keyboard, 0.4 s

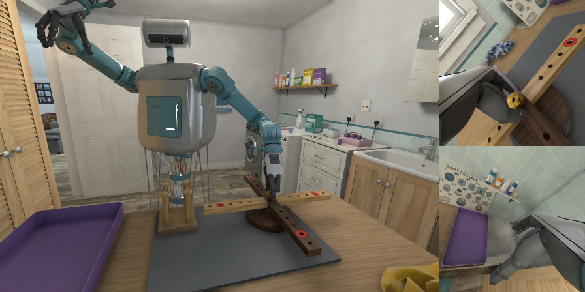R -449 -140 644, 0 100 0, -35 0 -94, 96, tips 15 -12 123, 21 106 124, 4 106 125. L 179 329 617, -1 100 -1, 0 1 100, 25, tips 16 -19 124, 15 -75 125, 6 -43 74. Base. Camera 431, 0 25 97, 100 0 0

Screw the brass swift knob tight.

L> d1 r1 q29
